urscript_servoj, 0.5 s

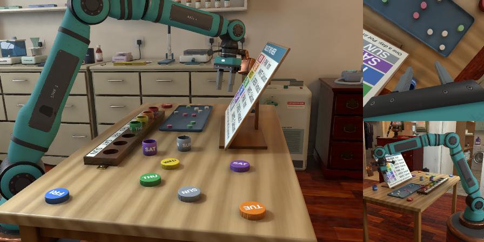R joints -19 22 83 -2 85 -9, 792 251 859, -14 -8 -99, -48 88 0, 56. Camera 489 -1068 1091, 9 96 -26, 99 -10 -3
servoj([-0.3396, 0.3790, 1.4414, -0.0307, 1.4765, -0.1585])
rq_move(125)

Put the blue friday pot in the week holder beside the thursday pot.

servoj([-0.2800, 0.5541, 1.2034, -0.0424, 1.5487, -0.2367])
